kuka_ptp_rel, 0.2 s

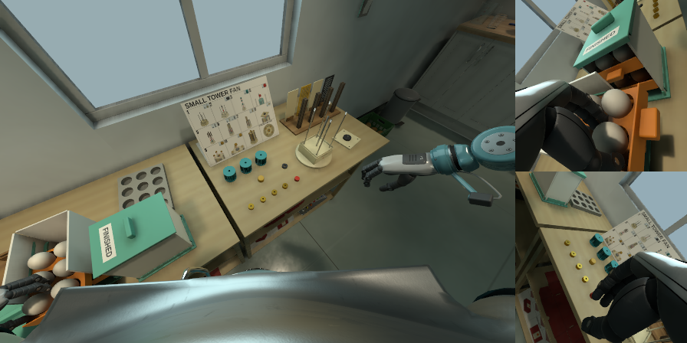R joints 2 104 -26 119 129 -31 -63, 340 -353 253, 3 2 -100, 51 86 3, 25, tips 15 27 125, 21 67 125, 5 67 125. L joints -46 19 67 107 92 -80 -72, 115 526 161, 8 -3 -100, -92 37 -9, 45, tips 15 -17 124, 21 -77 126, 4 -77 126. Torso joints 408. Base. Head -3 55. Camera 110 -4 674, 57 -3 -82, -5 -100 0

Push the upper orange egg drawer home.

R: GRIP(25.5)
L: PTP_REL {A1 -1.59, A2 0.59, A3 2.36, A4 2.60, A5 1.61, A6 -1.52, A7 2.41}
